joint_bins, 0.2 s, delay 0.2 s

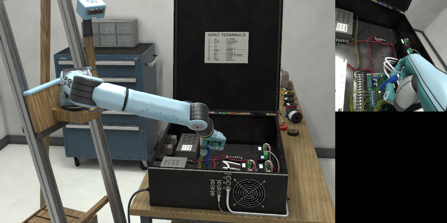R joints 54 77 72 91 142 -51 125, 805 -77 921, -14 8 -99, 32 95 3, 3, tips 18 33 106, 18 58 108, 6 45 64, -10 43 58, -22 41 53. Torso joints 685. Camera 1310 -1494 1633, -40 85 -34, 91 42 -3

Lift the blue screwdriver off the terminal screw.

128 126 129 128 129 127 129 0 128 128 128 128 128 128 128 128 128 128 128 128 128 128 128 128
